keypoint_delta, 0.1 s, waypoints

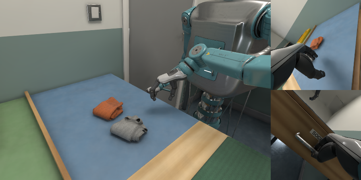R 75 532 817, -43 82 -38, -62 -57 -53, 0, tips 16 43 122, 22 53 125, 4 51 124. L 121 334 565, -10 99 -1, 99 10 8, 56, tips 15 -11 125, 21 -82 125, 4 -83 125. Base. Camera 1216, 1 47 88, 100 -2 0

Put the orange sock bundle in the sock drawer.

R534500525500500500500500500t504527485i496478488m501492495 L446500513493503505490496475t500501500i500499500m500499500 B500500500
